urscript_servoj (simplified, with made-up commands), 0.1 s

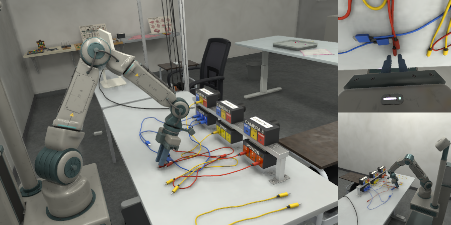R joints -42 34 -47 116 21 69 158, 404 34 30, -45 -3 -89, 7 -100 0, 18. Torso joints 344. Base. Camera 166 -804 609, 30 87 -40, 93 -37 -9
servoj([-0.7346, 0.5904, -0.8119, 2.0209, 0.3727, 1.2110, 2.7620])
rq_move(213)
set_torso([0.344])
set_base([0.000, 0.000, 0.0000])

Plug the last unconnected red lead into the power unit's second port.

servoj([-0.7143, 0.6285, -0.7915, 2.0043, 0.3919, 1.1944, 2.7438])
set_base([0.000, 0.000, -0.0005])
